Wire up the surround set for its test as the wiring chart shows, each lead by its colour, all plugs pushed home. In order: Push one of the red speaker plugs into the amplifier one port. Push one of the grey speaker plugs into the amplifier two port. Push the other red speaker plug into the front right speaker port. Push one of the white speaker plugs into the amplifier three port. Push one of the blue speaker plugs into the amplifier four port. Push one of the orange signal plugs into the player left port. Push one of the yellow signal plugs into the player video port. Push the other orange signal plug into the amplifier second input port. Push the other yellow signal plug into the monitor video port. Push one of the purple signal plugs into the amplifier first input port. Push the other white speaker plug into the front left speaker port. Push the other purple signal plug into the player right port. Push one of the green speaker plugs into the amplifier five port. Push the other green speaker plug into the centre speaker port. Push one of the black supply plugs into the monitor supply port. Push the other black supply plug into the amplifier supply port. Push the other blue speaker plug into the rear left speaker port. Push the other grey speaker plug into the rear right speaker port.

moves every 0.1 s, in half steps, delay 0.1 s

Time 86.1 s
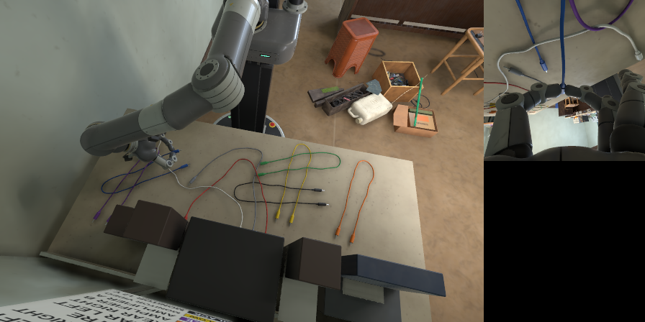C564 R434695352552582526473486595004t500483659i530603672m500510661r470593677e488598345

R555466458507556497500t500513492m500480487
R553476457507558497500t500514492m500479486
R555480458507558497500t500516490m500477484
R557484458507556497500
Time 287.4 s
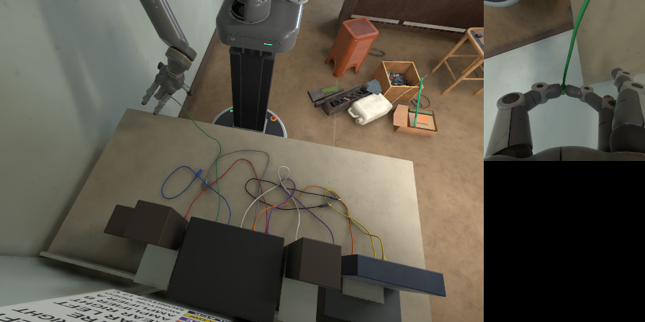C564 R416691423452586517448487416004t500484659i530594677m500511661r470594677e421552462

R495502519502508500500e500500510
R498500510e499500504
R501500502500502500500e500498500
hold
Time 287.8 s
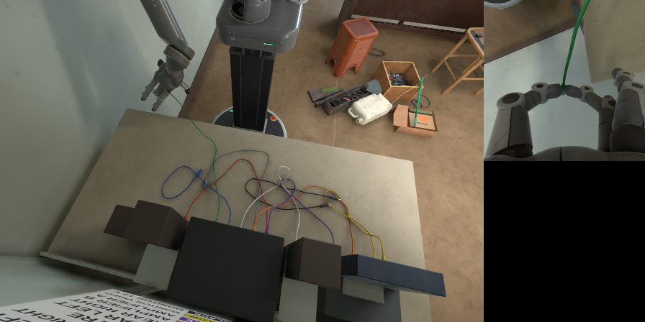C564 R416691427453586520443488418004t500484659i530594677m500511661r470594677e421552465

hold
hold
R500496492500496500500
R500488482500490500500
R501476459500478500500
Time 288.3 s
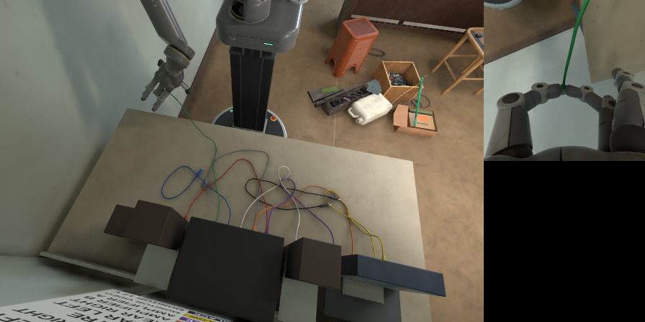C564 R416691427453586519444488418004t500484659i530594677m500511661r470594677e422552465

R505466437500466502500e511478488
R505464417499454504500i500501499m500487492r500500499e509482490
R504468404497446503500t500510494m500485491e507486487
R504476396498442501500t500511493m500483489e505492489
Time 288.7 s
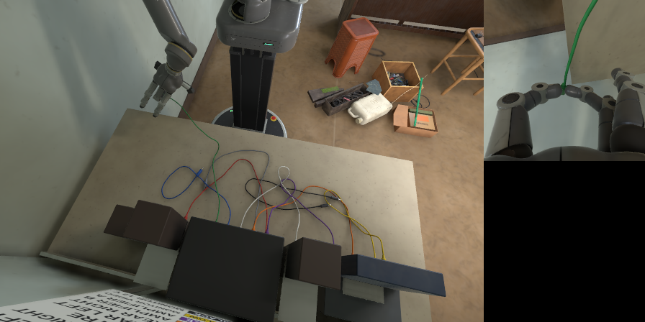C564 R416684413448585507466487407004t500484659i530594677m500511661r470594677e424547462

R503484394498442501500t500512492m500481487r500501500e499502494
R503490394496442501500t500514491m500479486e495510497
R503496394496440501500t500515490m500477484e490514498
R503502394494440501500e488520497
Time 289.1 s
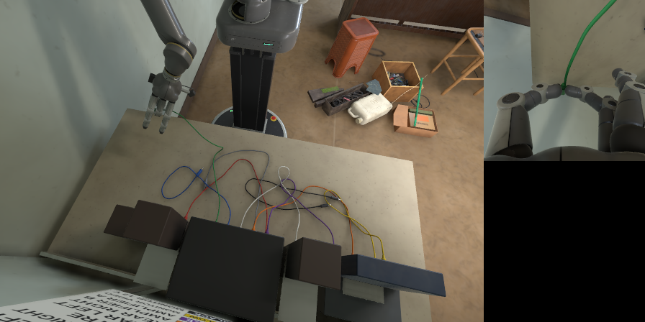C564 R417680389449585483509486401004t500484659i530595676m500511661r470595676e424547459

R501508393494442501500e487524493
R498512395494442501500e486528489
R501518393494440501500e484532480
R501524393494440499500e485532468
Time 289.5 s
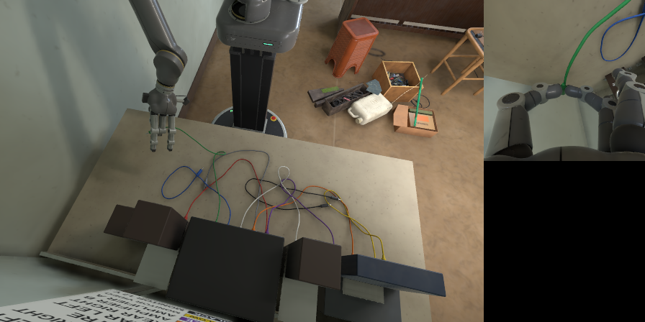C564 R418682365461583461551484415004t500484659i530595676m500511661r470595676e421551455

R499530393494440499500e493522443
R499538393494442499500e504512413
R500544395495444497500e509520399
R498550403497450497500e503542410
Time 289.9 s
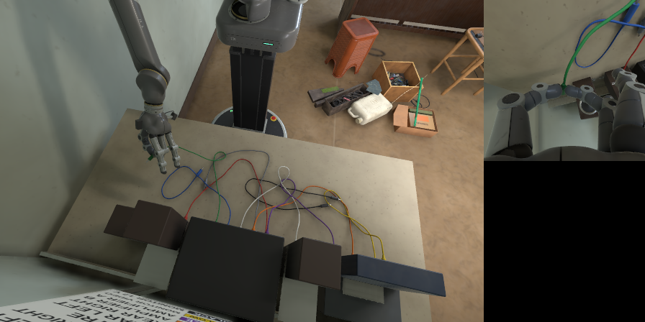C564 R418688341483582445583481447004t500484659i530595676m500511661r470595676e421555441

R494556412499458498500e498560423
R491552424498470500500
R491544436498484500500
R491534451500494500500
